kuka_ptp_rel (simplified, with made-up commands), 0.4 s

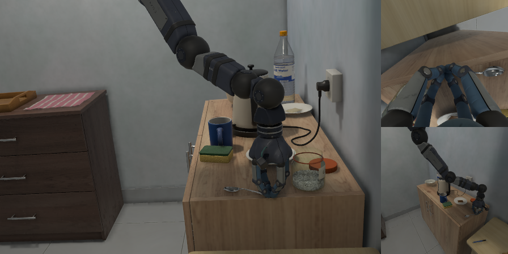R joints -47 31 48 2 -80 -164, 319 333 16, 0 0 -100, -88 -48 0, 1, tips 0 -7 147, 9 0 147, -1 9 147, -10 1 147. Torso joints 493. Base. Camera 1218 263 497, -94 -12 -31, -10 99 -10

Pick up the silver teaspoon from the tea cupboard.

PTP_REL {A1 -0.07, A2 -0.34, A3 1.91, A4 0.30, A5 -1.55, A6 -0.23}
GRIP(0.0)
